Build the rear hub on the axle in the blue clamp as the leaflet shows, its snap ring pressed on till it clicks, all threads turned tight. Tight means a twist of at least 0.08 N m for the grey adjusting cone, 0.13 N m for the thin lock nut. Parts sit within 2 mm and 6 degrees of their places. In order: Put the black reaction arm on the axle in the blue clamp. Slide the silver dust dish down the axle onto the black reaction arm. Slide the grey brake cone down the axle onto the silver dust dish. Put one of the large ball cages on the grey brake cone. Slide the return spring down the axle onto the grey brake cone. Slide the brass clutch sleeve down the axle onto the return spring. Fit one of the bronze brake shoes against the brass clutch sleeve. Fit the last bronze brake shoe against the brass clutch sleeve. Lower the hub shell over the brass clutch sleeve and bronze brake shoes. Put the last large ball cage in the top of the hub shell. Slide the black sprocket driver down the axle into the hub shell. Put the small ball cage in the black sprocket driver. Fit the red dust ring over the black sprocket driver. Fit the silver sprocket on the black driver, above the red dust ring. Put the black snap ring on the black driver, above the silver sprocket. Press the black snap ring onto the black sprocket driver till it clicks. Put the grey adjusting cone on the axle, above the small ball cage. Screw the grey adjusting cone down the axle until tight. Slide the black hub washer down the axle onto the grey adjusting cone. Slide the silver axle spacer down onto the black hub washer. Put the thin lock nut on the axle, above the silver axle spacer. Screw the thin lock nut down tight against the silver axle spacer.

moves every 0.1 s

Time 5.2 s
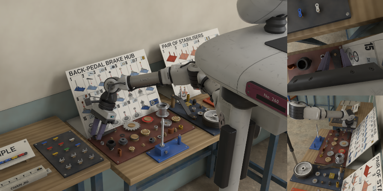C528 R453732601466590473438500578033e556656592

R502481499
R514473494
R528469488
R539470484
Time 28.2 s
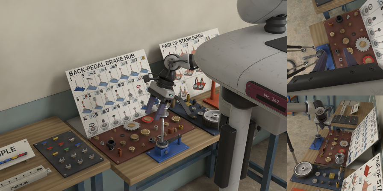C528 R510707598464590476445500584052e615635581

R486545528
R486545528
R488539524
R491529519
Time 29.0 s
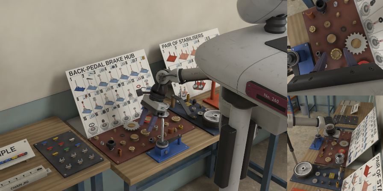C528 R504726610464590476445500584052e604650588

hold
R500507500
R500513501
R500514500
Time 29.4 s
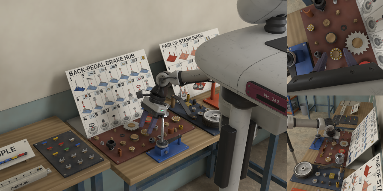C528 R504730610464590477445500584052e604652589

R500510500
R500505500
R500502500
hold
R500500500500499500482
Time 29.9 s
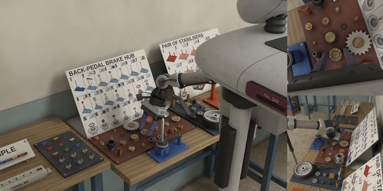C528 R504732610464590477445500584052e603653589

hold
hold
hold
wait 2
R500495500
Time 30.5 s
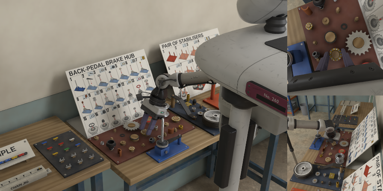C528 R504732610464590476445500583040e603653589

R500485500
R503472495
R507461485
R512455477499501500500
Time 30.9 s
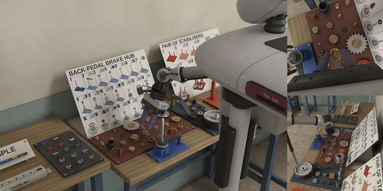C528 R505724609464590477445500583040e606647587

R514454472
R515455470e522468484
R515455469
R515455469
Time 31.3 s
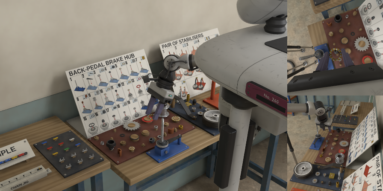C528 R511705597464590477446500584040e616634581

R516456468
R517468467
R518487464
R514508470
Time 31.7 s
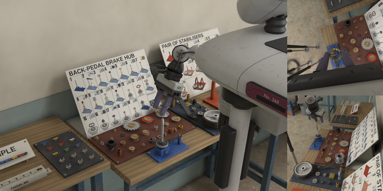C528 R518690582464591477445500584040e625626572

R507525484
R502535496
R500538500
R500537500
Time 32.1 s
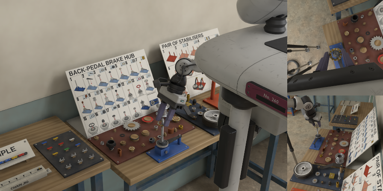C528 R520701578464590476445500584040e627631573

R501537500
R500534500
R500529500
R501520500
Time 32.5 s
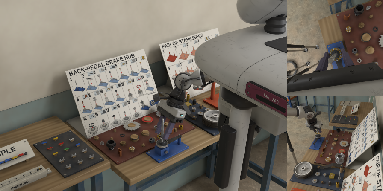C528 R520715578464590476445500584040e625637575

R501509500
R500502500
hold
hold
R500501500
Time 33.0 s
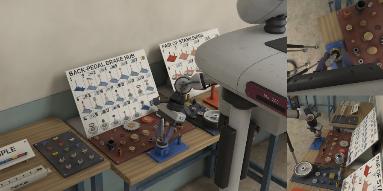C528 R520719578464590476445500584040e625638576

R500503501
R500504501
R500505500
R500506500
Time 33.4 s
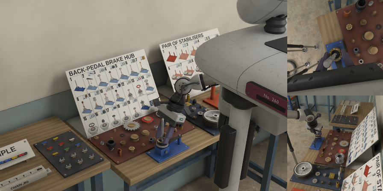C528 R520721578464590476445500584040e625639576

R500506500501500500500
R500504500
hold
hold
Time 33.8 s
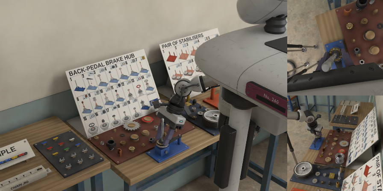C528 R520722578464590477445500584040e625640576

hold
R500500500500500500510
R500500500500500500509
hold
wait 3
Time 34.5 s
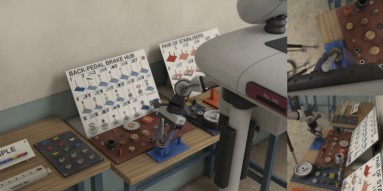C528 R520722578464590477445500584049e625640576

R500495500
R500484500
R500469500
R500455500e505477491
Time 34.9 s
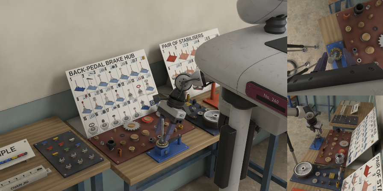C528 R520714578464591477445499584049e625637575

R500447500e505474489
R500443500e505475488
R491450502499500500477e496480496
R476463506e480485509
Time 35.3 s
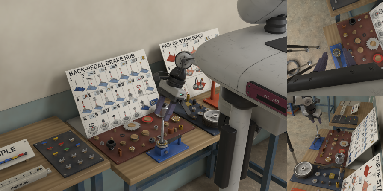C528 R519694578464591477445499584049e626626571

R461479509e465492521
R450492511e455496526
R445498512e449498526
R443500513501500501500e448499523
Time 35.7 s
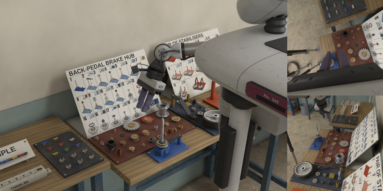C528 R498688583465590476445501583026e609624581

R444504513
R446511513
R450522512
R456533511
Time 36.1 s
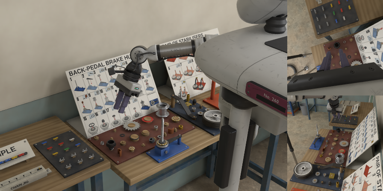C528 R476695588464590476445501583026e587627589

R464542509
R472549507
R478553506
R480554505
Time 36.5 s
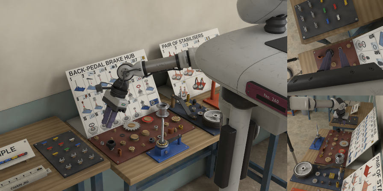C528 R466712591464590476445501583026e573639593

R483548505
R487537504
R492523503
R497510501501500500500
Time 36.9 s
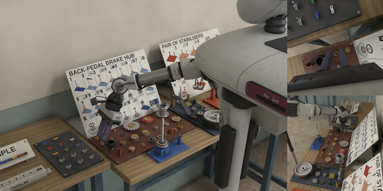C528 R460727592464590476445500584026e566648594

hold
hold
hold
R500505500
R500510500
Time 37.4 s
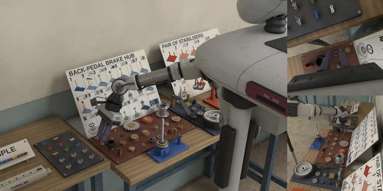C528 R460728592464590477445500584026e565649594

R500513500
R500512501
R500510500
R500506500
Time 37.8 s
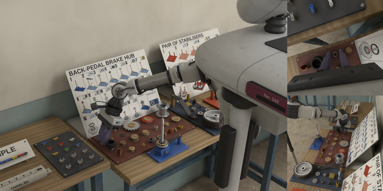C528 R460733593464590477445500584026e565652594

hold
hold
R500500500500500500483
hold
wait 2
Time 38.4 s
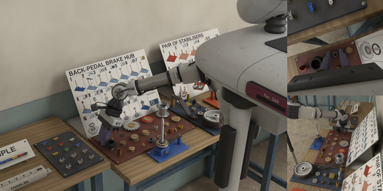C528 R460734593464590477445500584019e565652594

hold
hold
R500499500
R500491500
R502481500
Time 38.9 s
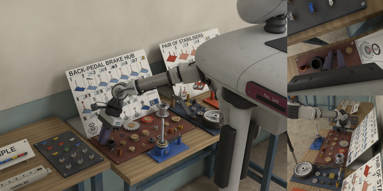C528 R460733593464590477445500584014e565651594

R509470498500503500500
R519464496499506500500
R530465493499508500500
R539471492499510500500e540465494
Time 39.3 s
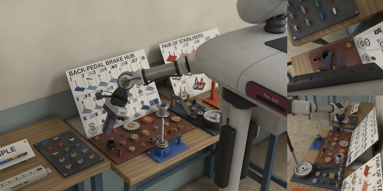C528 R467719591462590479451500587014e574641593

R543475491500512500500e544464490
R544475490500512500500e545465486
R544474490499512499500e546470483
R544474490499512499500e549482482
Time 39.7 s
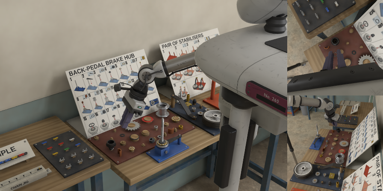C528 R485709587459590486467500594014e593626587

R544475490499512500500e553495481
R544475490499512500500e554502479
R543475490499512500500e552506477
R541476491499512500500e547502474
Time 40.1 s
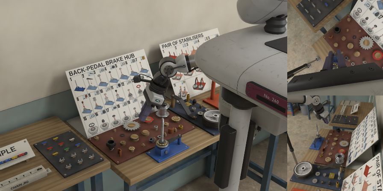C528 R501699583458590492482500598014e615625578

R533480493499509500500e535496476
R523486496500506499500e523494482
R511494498e510497491
hold
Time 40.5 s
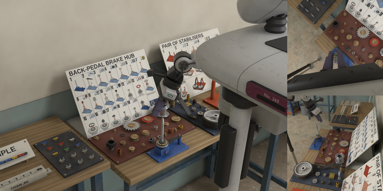C528 R513692580457590497494500600014e626624571

R500500500
hold
R501500500
R508501498
R515502496
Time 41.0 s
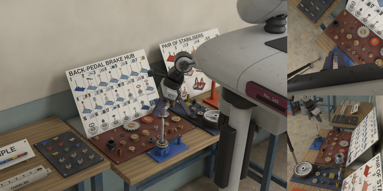C528 R514692580458591497494500600014e627624570

R517502496
R514503497
R508505498
R503507500
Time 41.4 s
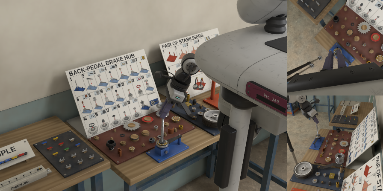C528 R520693578457590497494500600014e632625566

R500510500
R500514500
R500523500
R500530500
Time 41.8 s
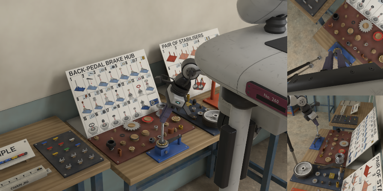C528 R520699579457590497494500600014e632627567

R500535500
R500535500
R500534500
R500530500
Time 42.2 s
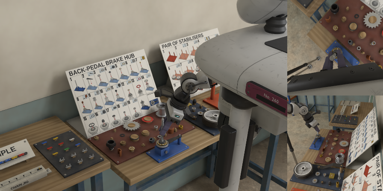C528 R520714579457590497494500600014e630633571

R500521500
R501512500
R501505500
R500502500
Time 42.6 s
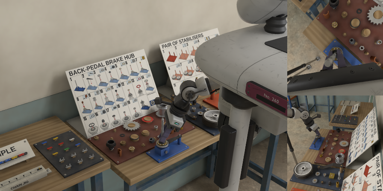C528 R520720579457590497494500600014e629636572

hold
hold
R500501500500500500510
R500501500500500500509
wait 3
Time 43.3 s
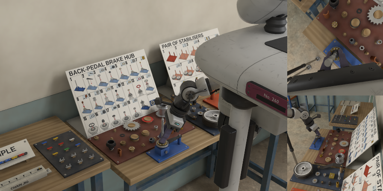C528 R520720579457590497494500600023e629637572

hold
R500495500
R500486500
R500473500
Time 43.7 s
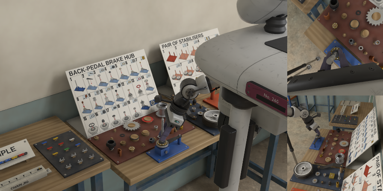C528 R520717579457590497494500600023e629635572

R500460500
R500452500
R499449500
R502453506
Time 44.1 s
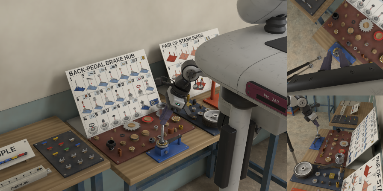C528 R520700579457590498494500600023e632627567

R508463516
R514480528500500500508
R518501537
R519519540
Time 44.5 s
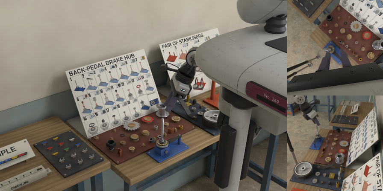C528 R525690589458591498494500600031e635627563

R519532537
R517537534
R517538532
R516538532
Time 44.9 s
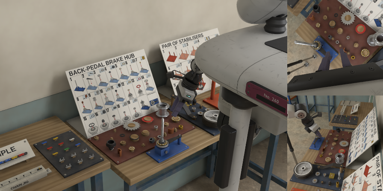C528 R533704603457590497494500600031e637638565

R517539533
R516538533
R517537532
R514532527
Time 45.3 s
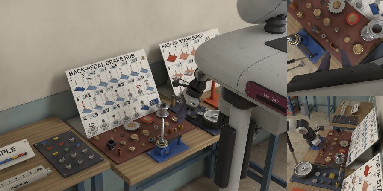C528 R541722618457590497494500600031e636648568

R511525520
R506515512
R503506506
hold
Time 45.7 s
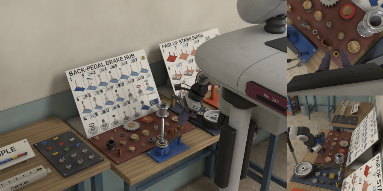C528 R543727622457590497494500600031e635653569

hold
hold
R500505500
R500511500499500500500
R500514500
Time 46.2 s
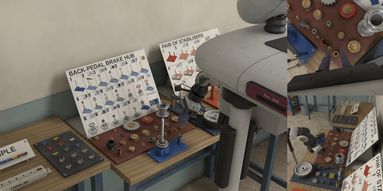C528 R543729623457590497494500600031e635654569

R500513500
R500510499
R500506500
hold
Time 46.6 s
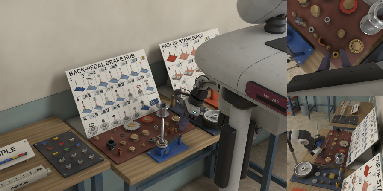C528 R543734622457590497494501600031e635657570

hold
R500500500500500500482
hold
hold
hold
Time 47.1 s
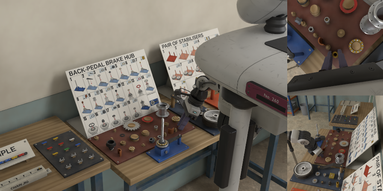C528 R543734623457590497494501600017e634657570

hold
hold
R500499500
R500491500
R499481498
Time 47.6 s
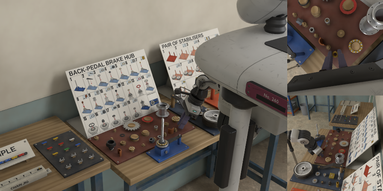C528 R543733623457590497494501600017e635656570

R495471488
R490466477
R487464468
R485466464
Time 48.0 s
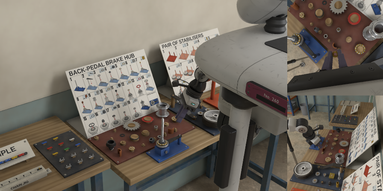C528 R538718613457590497494500600017e637647567

R483468462
R483468461
R483468461
R484467462
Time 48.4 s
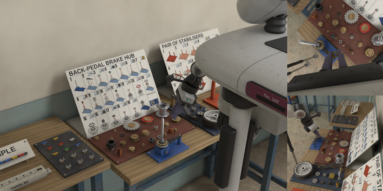C528 R531704597458591497494500600017e638637564

R484468463
R485470464
R487476471
R491483480499500501500
